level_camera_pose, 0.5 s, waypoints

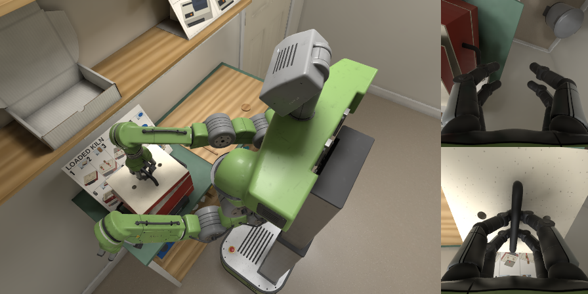R -322 873 486, -3 100 2, -59 0 -81, 0, tips 19 -4 145, 18 4 146, -18 2 146, -18 -5 147. L -396 907 235, -36 93 12, -31 0 -95, 49, tips 19 33 147, 18 -33 146, -18 -32 146, -18 33 147. Base. Camera 1116, -3 82 57, 100 3 0
R420718372497600502441500419000t500500500i500500500m500500500r500500500 L401727309464593512469500405049t500500500i500500500m500500500r500500500 B500500500

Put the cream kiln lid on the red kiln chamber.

R420721371498600501449500414000t500520488i500470480m500471481r500531479 L401727309464593512469500405050
